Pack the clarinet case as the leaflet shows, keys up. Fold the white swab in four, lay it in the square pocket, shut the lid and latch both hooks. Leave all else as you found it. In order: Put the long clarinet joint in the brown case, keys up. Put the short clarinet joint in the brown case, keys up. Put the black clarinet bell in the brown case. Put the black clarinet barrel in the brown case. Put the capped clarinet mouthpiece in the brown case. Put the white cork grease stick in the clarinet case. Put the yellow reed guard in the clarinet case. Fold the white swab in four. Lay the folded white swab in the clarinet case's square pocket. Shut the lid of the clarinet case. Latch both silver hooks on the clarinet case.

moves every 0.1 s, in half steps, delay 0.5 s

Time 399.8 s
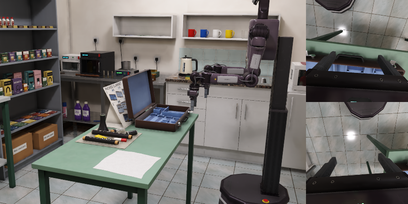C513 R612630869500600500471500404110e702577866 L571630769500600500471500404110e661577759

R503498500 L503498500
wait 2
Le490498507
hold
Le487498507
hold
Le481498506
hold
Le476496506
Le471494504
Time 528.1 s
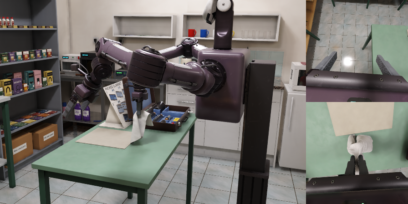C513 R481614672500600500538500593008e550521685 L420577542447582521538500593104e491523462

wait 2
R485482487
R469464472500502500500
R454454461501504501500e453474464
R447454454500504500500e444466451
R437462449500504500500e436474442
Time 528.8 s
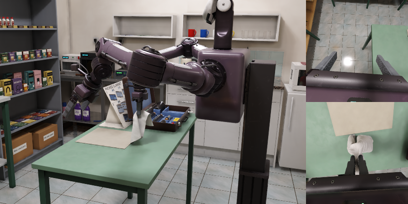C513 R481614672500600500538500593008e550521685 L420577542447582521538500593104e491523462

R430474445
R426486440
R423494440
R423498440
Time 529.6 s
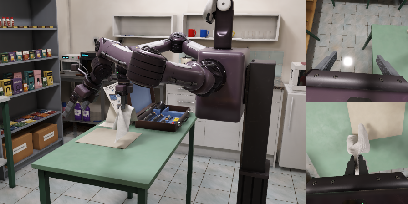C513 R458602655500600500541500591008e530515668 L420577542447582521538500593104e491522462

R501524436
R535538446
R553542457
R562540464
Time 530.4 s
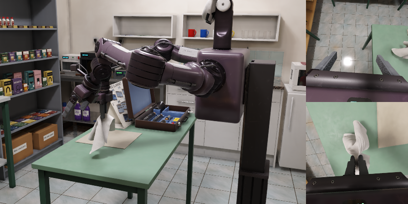C513 R438608627500600500540500591008e512523638 L420577542447582521538500593104e491522462

R562540476
R560544477
R559546478
R556544478e501520507
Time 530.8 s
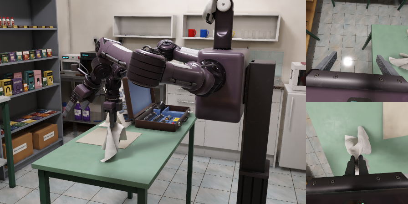C513 R453618618500600500541500591008e517525652 L420577542447582521538500593104e491523462

R553544478
R549542479
R545540484
R540538485e500534506
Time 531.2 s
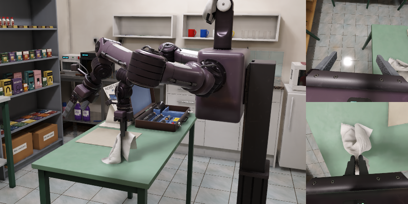C513 R464626613500600500541500591008e518528656 L420577542447582521538500593104e491522462

R539538486
R536536486
R530530489500500500522
R519516494
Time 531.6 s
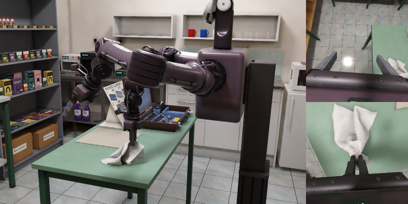C513 R476636608500600500541500591008e519533658 L420577542447582521538500593104e491522462

R509504498
hold
hold
hold
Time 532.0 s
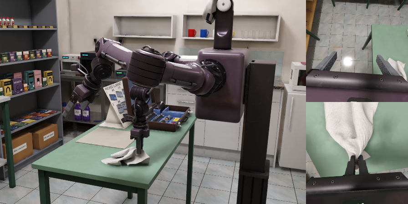C513 R483645605500600500541500591008e519539659 L420577542447582521538500593104e491522462

R501492501 L504500504501498499496
R501466501 L508508514502490496500
R501438504500504500540 L510518526503482492500
R494428517500516500540 L513526537503474489500e462472551
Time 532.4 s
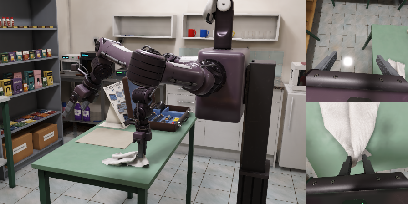C513 R486647604500600500541500591030e519541659 L420577542447582521538500593104e491522462

R486434529500526500540 L514532544505468487500
R483456537500534500540 L516532547506468486500
R480476540500536500540 L518534546505468485500
R479486539500536500534 L515532543505468485500
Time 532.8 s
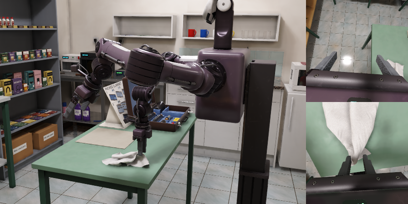C513 R486642604500600500541500591030e519539659 L421578544448583520533498594104e490522463

R477488537500538500500e505496506 L515532546506468486500
R480488537500538500500e506480503 L516534545506466486500e471484575
R481488539500538500500e504478502 L516534545505466485500e477482575
R480488540500538500500 L518530546503468486500
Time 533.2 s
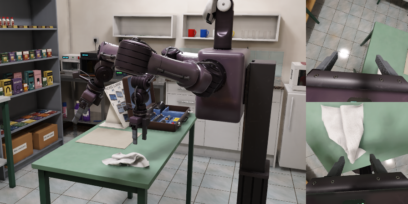C513 R482631610500600500559500581070e523533664 L423586553453588511510492599100e481517475

R479488539500536500500 L518532546505468485500e481500571
R479488539500536500500 L516532547506468486500e486498570
R480488537500538500500 L515532546506468486500e487506569
R480488537501538501500e500488497 L518532546506468486500e490508569
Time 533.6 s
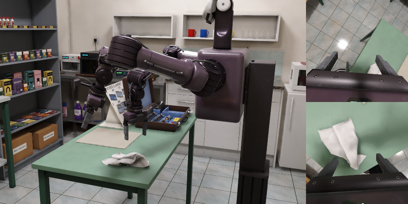C513 R477628619500600500580500560100e525531667 L426594563462592504483489598100e474514490

R480486537501538501500e499482496 L518534543505468485500e493512566
R479486536500536500500e499492496 L516532545506468486500e492522562
R479488536500536500500 L518532546506468486500
R480488537500538500500 L516532547506468486500
